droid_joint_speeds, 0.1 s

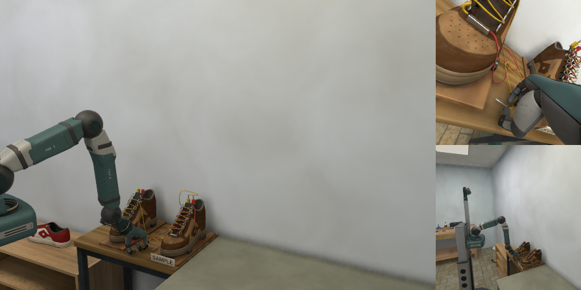R joints 9 63 113 -32 0, 553 -62 -4, 0 0 -100, 99 -15 0, 4, tips 18 33 107, 18 61 108, 6 43 74. Torso joints 750. Camera -510 -1370 876, 74 62 -25, 64 -77 0

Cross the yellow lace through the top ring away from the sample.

[-0.02, 0.00, -0.01, 0.01, 0.01, 1.00, 0.000, 0.019, 0.000, 0.000, -0.024, 0.000, 0.000, 0.000, 0.000, 0.000]
